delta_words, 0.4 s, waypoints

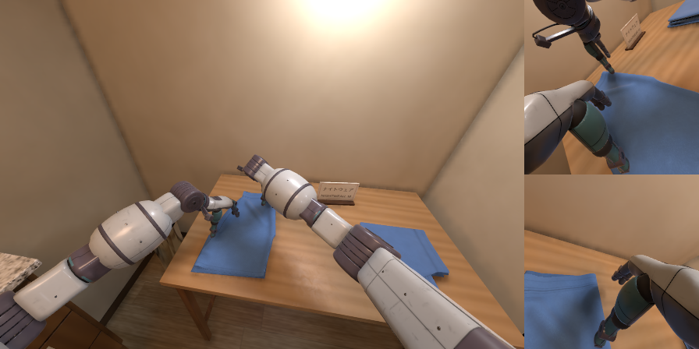R 51 630 713, 6 100 -2, 65 -2 76, 117, tips 21 -10 153, 30 126 155, 6 128 155. L -158 642 546, 1 100 -1, -59 0 -81, 117, tips 22 11 153, 30 -126 155, 6 -127 154. Base. Head 0 36. Camera 733, 0 58 81, 100 0 0

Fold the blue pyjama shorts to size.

R right 4 down 4 away 23 ccw 16 tipleft 1 close 10t500506501i500495501m500494500 L right 6 up 4 away 57 ccw 2 close 10t499495501i500504500m500505500 B500500500
